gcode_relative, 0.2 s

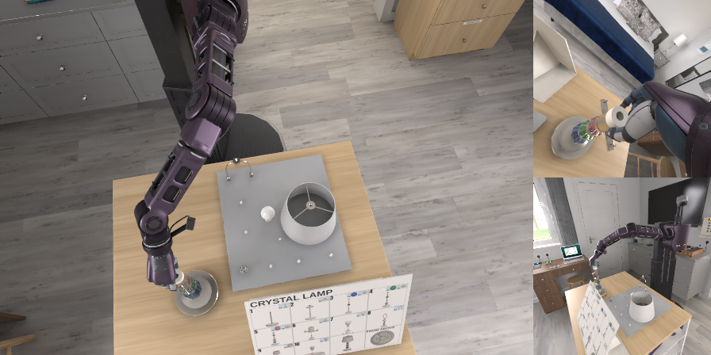R 50 -771 280, 0 0 -100, 19 -98 0, 23, tips 13 15 105, 13 64 106, 5 37 63, -8 34 56, -18 33 50. Base. Camera 324 -924 1248, -8 42 -91, 99 12 -3

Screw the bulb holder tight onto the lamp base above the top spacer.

G91 G1 X0.5 Y0.3 Z-0.5 A0.0 B-0.2 C18.6 S23.6
